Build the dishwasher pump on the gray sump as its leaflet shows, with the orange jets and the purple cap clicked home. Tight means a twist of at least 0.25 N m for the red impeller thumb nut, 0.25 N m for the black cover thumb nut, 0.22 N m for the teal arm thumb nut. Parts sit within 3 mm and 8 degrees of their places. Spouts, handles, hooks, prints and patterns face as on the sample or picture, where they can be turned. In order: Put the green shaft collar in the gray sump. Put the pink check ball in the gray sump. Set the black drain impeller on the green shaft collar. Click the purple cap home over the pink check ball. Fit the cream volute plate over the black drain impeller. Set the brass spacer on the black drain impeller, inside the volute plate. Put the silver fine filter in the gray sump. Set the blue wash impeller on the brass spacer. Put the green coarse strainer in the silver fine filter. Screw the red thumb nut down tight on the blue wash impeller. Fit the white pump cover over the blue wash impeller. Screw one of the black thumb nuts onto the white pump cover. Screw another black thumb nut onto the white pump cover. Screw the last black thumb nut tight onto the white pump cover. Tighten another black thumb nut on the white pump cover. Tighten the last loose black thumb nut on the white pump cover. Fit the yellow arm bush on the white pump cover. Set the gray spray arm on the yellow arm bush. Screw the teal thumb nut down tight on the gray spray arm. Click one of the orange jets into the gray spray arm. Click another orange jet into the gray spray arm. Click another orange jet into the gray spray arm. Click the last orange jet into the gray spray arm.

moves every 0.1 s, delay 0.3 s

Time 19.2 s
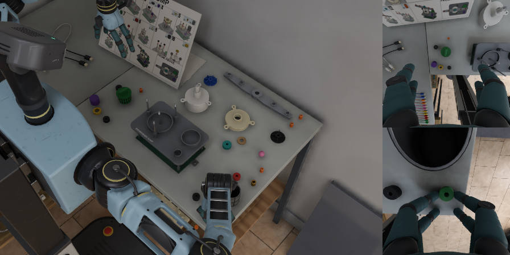C553 R513800386500600500576500435026t519479631i519522631m481522631r481479631e501710320 L432730512500600500573500431112t519566631i519434631m481434631r481566631e357686513

hold
hold
R500492500
R499480500
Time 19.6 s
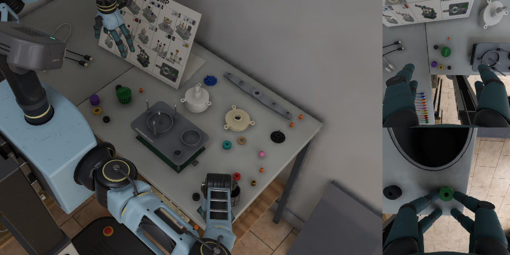C553 R513800386500600500576500435024t519480631i519520631m481516629r481485630e501710320 L432730512500600500573500431112t519566631i519434631m481434631r481566631e357686513

R498463502
R496451504
R494446508500499500500
R491448513500497500500
R484456524500495500500
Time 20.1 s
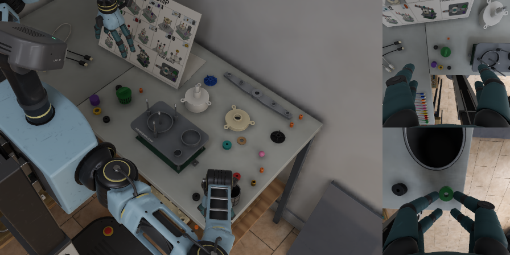C553 R513792387500600500576500435024t519480631i519520631m481516629r481485630e498708317 L432730512500600500573500431112t519566631i519434631m481434631r481566631e357686513

R478463535500493500500t500503499m500499500
R471469545500492501500t500504499
R468472551500491501500e540497550
R465473554500491500500i500495499e539492559 Le501498500
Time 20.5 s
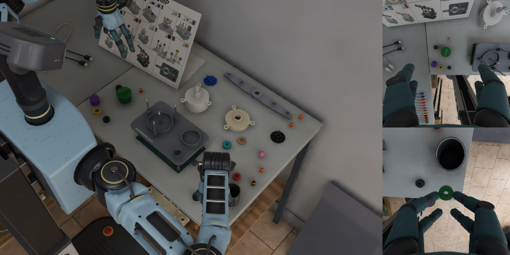C553 R509777393501600500578500438023t519480631i519519631m481516629r481485630e500708319 L432730512500600500573500431112t519566631i519434631m481434631r481566631e357686513

R465474555500490500500e536488566
R465474555500490500500e531485570
R465474555500490500500
R464473556501490500500
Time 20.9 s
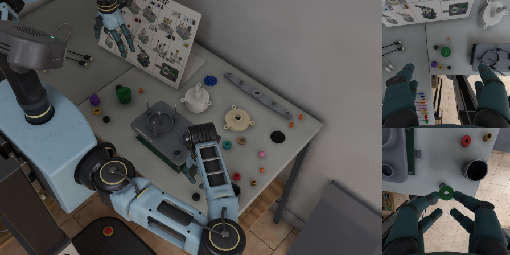C553 R499768410500600500584500446022t519481630i519520631m481515629r481485630e512706335 L432730512500600500573500431112t519566631i519434631m481434631r481566631e357686513

R464473556501490500500
R464473556501490501500
R464475556501490501500
R464480557501490501500e491486571
